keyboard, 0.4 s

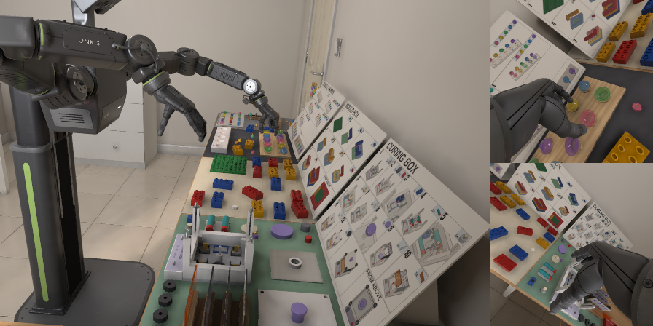R -131 270 849, 0 100 0, 100 0 -2, 81, tips 13 -10 103, 18 89 104, 3 90 105, -11 90 102, -24 88 86. L 134 441 1498, 0 100 0, -92 0 40, 31, tips 13 -10 105, 13 -69 105, 5 -37 62, -8 -34 56, -18 -33 50. Base. Camera 515, 3 36 93, 100 -8 0

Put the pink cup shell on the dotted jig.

L> f32
